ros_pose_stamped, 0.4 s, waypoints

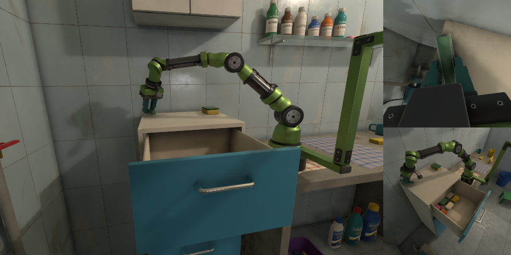R 567 -254 231, 22 -45 -87, -90 -44 0, 27. Camera 541 637 337, -20 -95 -22, -98 21 -2
pose: {position: {x: 0.5667, y: -0.2536, z: 0.2305}, orientation: {x: 0.821, y: -0.510, z: 0.219, w: 0.137}}
gripper: {position: 0.0269}

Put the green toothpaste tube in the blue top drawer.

pose: {position: {x: 0.5440, y: -0.1895, z: 0.2673}, orientation: {x: 0.850, y: -0.460, z: 0.227, w: 0.123}}
gripper: {position: 0.0127}
